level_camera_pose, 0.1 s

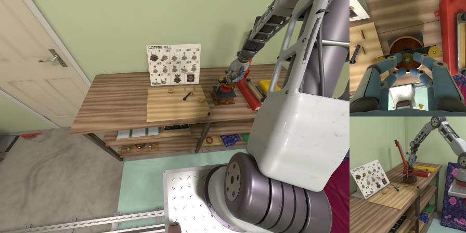R 374 479 652, 2 98 21, 100 -1 -7, 19, tips 18 -18 147, 18 17 147, -18 11 145, -18 -11 145. Base. Head -6 54. Camera 672, 0 81 58, 100 0 0
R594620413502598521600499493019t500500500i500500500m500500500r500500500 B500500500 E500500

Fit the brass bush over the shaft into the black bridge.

R594621413502598521600499493004t500506498i500493498
